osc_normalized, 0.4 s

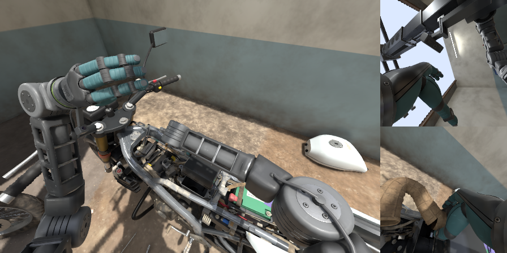R 632 52 883, -4 -6 -100, 82 -58 0, 63, tips 16 12 124, 20 90 128, 4 90 125, -12 95 122. L 472 146 1287, 51 -86 2, 73 42 -55, 96, tips 15 13 123, 21 -106 124, 4 -106 125, -13 -107 122. Base. Camera 241 13 1421, 71 12 -70, 16 -99 0

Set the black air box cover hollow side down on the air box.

[0.019, -0.022, -0.249, -0.051, -0.070, 0.026, -0.01, 0.000, 0.000, 0.000, 0.000, 0.000, 0.000, 0.000, 0.000, 0.000, 0.000, 0.000, 0.000, 0.000, 0.000, 0.000, 0.000, 0.000, 0.000, -1.00, 0.000, 0.000, 0.000, 0.000, 0.000, 0.000, 0.000, 0.000, 0.000, 0.000, 0.000, 0.000, 0.000, 0.000, 0.000]
